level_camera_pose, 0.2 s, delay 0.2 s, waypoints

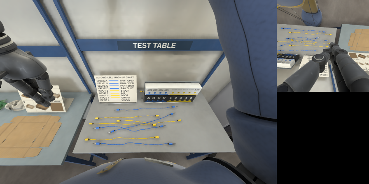R -319 273 216, 0 100 0, -100 0 -2, 0, tips 0 24 175, 15 31 192, -15 31 192. Base. Head -1 48. Camera 852, 0 75 67, 100 0 0
R420568304500600500400500498000t500500500i500500500m500500500 B500500500 E500500

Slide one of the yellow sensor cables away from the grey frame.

R462578317500600500400500498000t500520482i500488498m500488498 B500501500
